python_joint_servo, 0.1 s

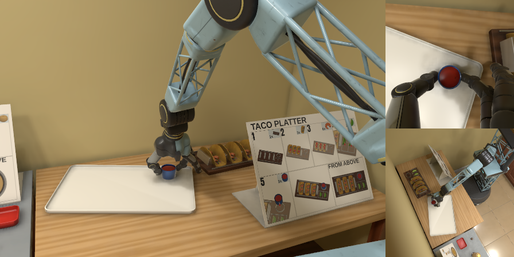R joints -43 48 -25 98 19 15 96, 811 289 901, 43 -2 -90, 8 -99 6, 47, tips 0 -37 176, 30 99 174, 0 34 178, -30 99 174. Torso joints 529. Camera -207 509 1461, 89 -26 -37, -27 -96 4
arm.servo_j([-0.744, 0.832, -0.431, 1.710, 0.334, 0.264, 1.678])
arm.gripper.move(0.047)
arm.move_thumb(0.000, -0.037, 0.176)
arm.move_index(0.030, 0.099, 0.174)
arm.move_middle(0.000, 0.034, 0.178)
arm.move_ring(-0.030, 0.099, 0.174)
torso.move(0.529)

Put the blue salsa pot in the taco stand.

arm.servo_j([-0.749, 0.821, -0.437, 1.712, 0.331, 0.274, 1.678])
arm.gripper.move(0.033)
arm.move_thumb(0.000, -0.026, 0.173)
arm.move_index(0.030, 0.096, 0.175)
arm.move_middle(0.000, 0.018, 0.174)
arm.move_ring(-0.030, 0.095, 0.176)
